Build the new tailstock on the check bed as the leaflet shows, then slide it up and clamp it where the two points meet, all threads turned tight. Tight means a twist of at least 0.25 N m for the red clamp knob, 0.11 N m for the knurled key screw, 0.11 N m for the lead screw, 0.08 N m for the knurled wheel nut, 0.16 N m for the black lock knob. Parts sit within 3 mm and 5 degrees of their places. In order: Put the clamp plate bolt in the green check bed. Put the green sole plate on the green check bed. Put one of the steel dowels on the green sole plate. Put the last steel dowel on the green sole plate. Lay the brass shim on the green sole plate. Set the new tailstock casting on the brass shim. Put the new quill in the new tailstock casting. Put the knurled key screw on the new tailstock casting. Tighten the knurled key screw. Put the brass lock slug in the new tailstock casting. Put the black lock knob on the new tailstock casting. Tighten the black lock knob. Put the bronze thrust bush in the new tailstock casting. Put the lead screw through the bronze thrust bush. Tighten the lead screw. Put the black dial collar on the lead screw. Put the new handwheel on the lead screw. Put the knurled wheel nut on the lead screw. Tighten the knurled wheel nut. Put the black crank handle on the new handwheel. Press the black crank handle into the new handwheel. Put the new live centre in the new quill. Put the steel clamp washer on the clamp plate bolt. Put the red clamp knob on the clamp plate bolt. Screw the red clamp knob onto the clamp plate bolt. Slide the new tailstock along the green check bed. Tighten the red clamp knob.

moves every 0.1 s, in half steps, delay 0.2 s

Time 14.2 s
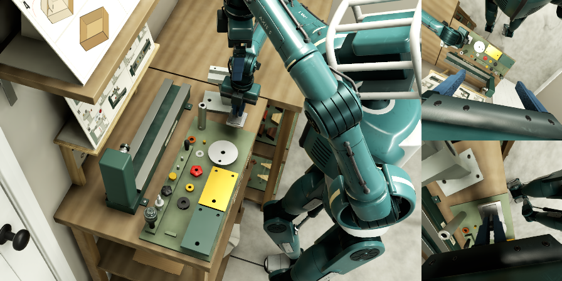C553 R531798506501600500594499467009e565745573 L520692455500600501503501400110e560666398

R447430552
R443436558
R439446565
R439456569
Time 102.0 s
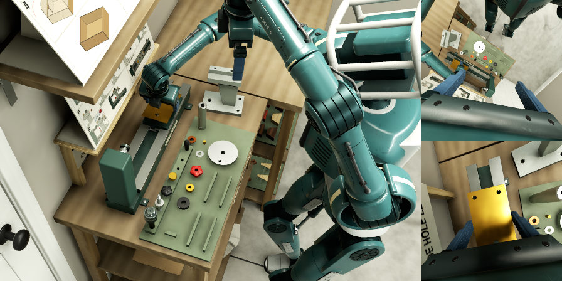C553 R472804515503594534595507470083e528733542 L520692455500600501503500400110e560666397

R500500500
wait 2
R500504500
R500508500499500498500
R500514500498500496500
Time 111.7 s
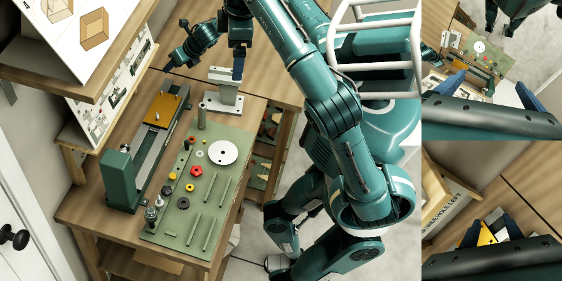C553 R479793549448583522564520574050e571732576 L520692455500600501503501400110e560666398

R504490597536448532500
R502490578530458528500
R501492552522470519500
R499494527513484510500
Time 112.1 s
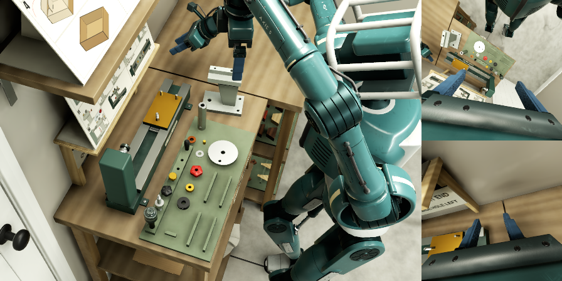C553 R480791571425565511522508597050e593735579 L520692455500600501503501400110e560666398

hold
hold
hold
B500499495
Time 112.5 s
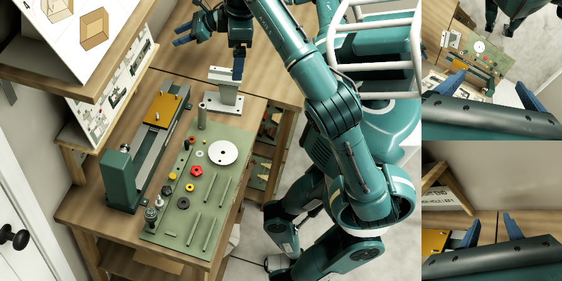C553 R480790578418557507508499600050e597735579 L520692455500600501503501400110e560666398

B499495483
B499492473
B499492473
B500495485
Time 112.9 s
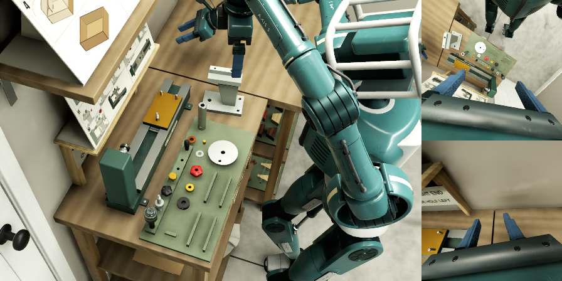C553 R485789583419557510511499599050e600735580 L521692459500600501499501400110e559666399

hold
hold
hold
hold
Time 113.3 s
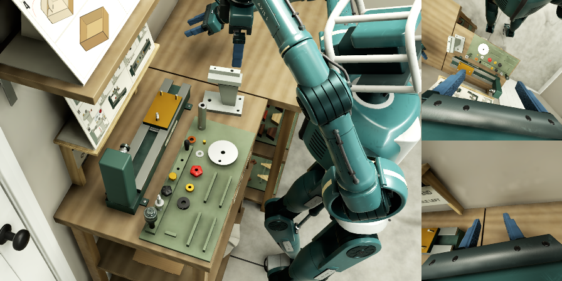C553 R490790590419557513515499599050e607735583 L521692464500600500495500400110e557666405

hold
hold
hold
hold
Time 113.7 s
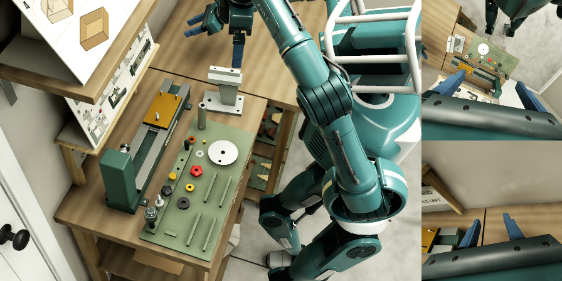C553 R490790590419557512515499599050e607735583 L522692464500600500496501400110e557666404

hold
L498502501
L496506500500504500500
L491512500500510500500
L486520502500516500500
L479528503498522501500
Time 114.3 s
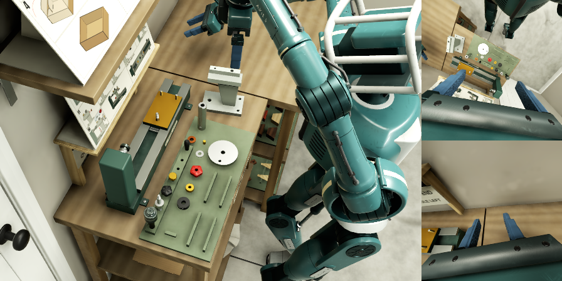C553 R490790590419557513515499599050e607735583 L521693464500600500493500400110e557666404

L475534502499526503500
L471542504499532503500
L469548505501538502500
L468556506501544502500
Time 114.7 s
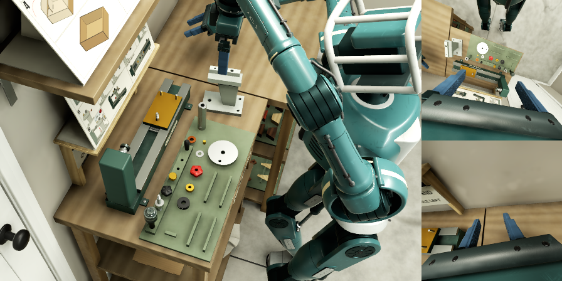C553 R490790590419557513515499599050e607735583 L516700465499600500475500403110e553668403

L467562508499548503500
L467566510500554504500
L468570512501560506500
L468576512502564505500
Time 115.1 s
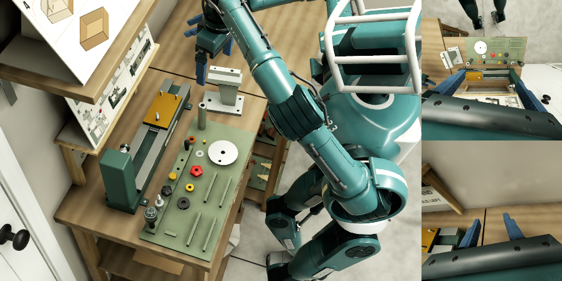C553 R490790590419557513515499599050e607735583 L509713466498600500443499418110e545673401

L470580516503570507500e451550483
L471582518505576511500e450554481
L472584521504578514500e454556481
L473584523506580517500e454562481
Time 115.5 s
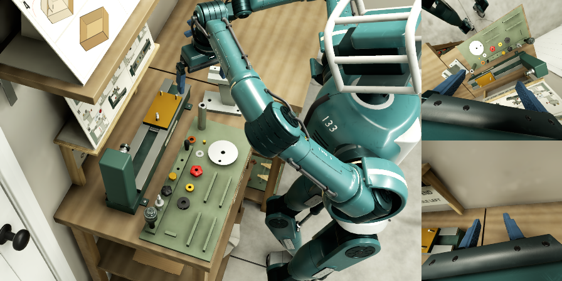C553 R490790590419557513515499599050e607735583 L502730470493600505410496457110e535682398

L475588527507584521500e455570478
L473590527508586527500e457578478
L471592528507588534500e460588474
L471588528506586539500e465594472
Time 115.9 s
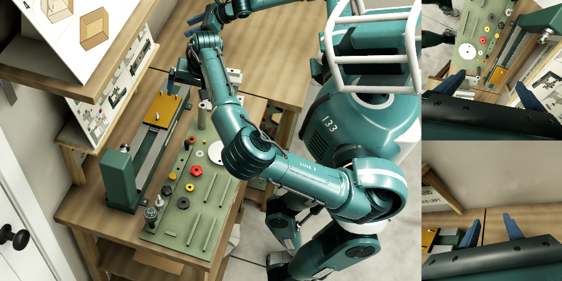C553 R490790590419557513515499599050e607735583 L496750475485598516403482519110e525696394

L475582528506580543500e473596473
L479574527506574548500e481596471
L485566526505570550500e488596473
L494558527505564550500e494592472
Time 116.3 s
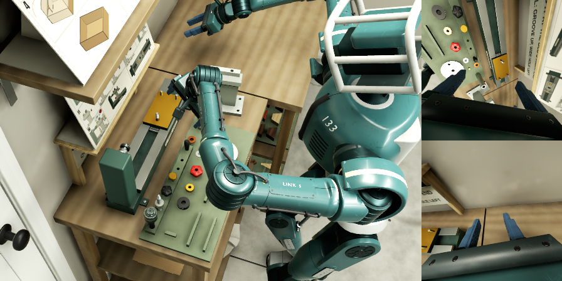C553 R490790590419557512515499599050e607735583 L491769481473590535443455569110e517717388

L502548525506560552500e502588475
L509538525507556554500e508590474
L516530521507550554500e514584472
L521524517506544552500e518578472
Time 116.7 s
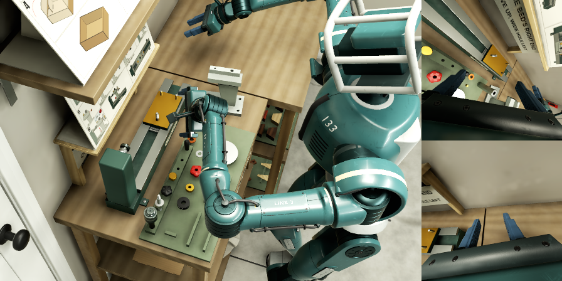C553 R490790590419557512515499599050e607735583 L491781487462574556503441581110e516737382

L526516515506540552500e522574475
L532512512508536551500e526570475
L535506509507532550500e529564476
L536502506505528546500e530558478
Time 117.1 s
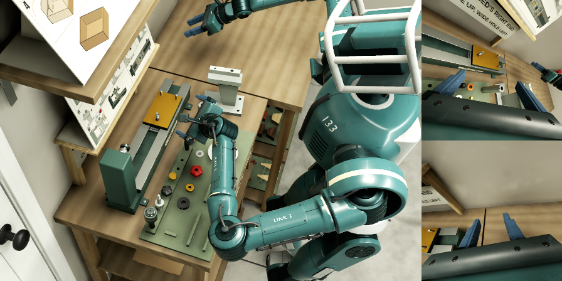C553 R490790590419557512515499599050e607735583 L496786491458554573552448568110e520755377

L537502503504524544500e530554480
L536498502505520541500e529546481
L537496499506518537500e527538481
L534496498504516533500e528536483
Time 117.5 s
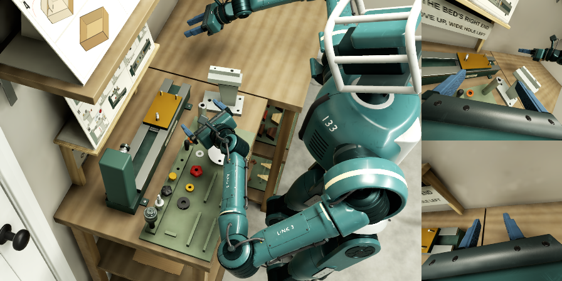C553 R490790590419557512515499599050e607735583 L505786492459536584580469552110e526768372

L532496499502514530500e525532487
L530498498502510525500e521524488
L525498498503508521500e519520489
L519496498501508517500e516516493
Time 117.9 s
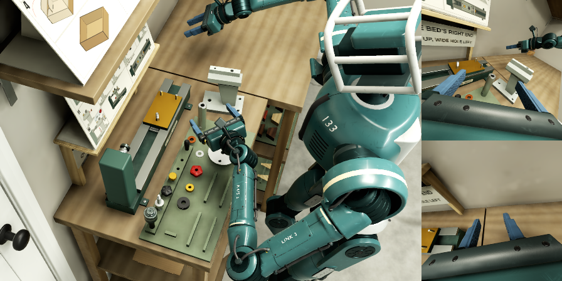C553 R490790590419557512515499599050e607735583 L512785492462523589590489542110e532775368

L513496499501506513500e511512495
L508498499e505506498
L504502498501500502500e502502499
L500502500
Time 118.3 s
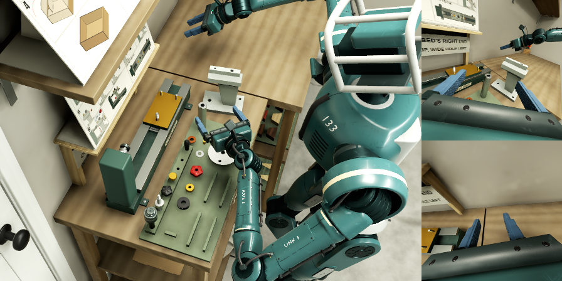C553 R490790590419557513515499599050e607735583 L516784492464517592593499537110e535779366

hold
hold
L507510516502504499474
L516522535503508501500
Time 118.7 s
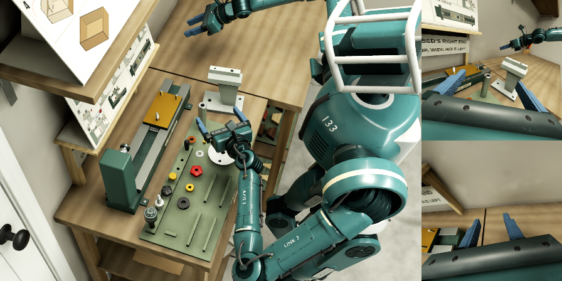C553 R490790590419557513515499599050e607735583 L516785492464517592593500537110e535779366

L523532551505512502500
L528538562507516501500
L529540566510522502500
L528542568512528501500
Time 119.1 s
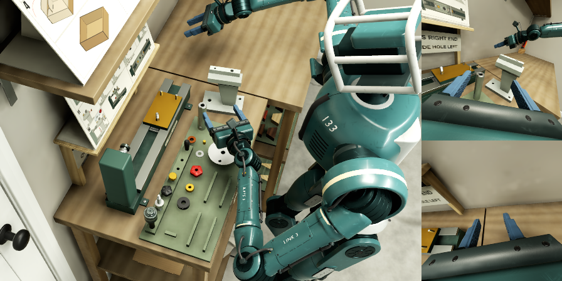C553 R490790590419557513515499599050e607735583 L520790500470514594595499530084e537783372

L524548579512530503500
L516552585512530503500
L509542573509522500500
L503530551506514499500
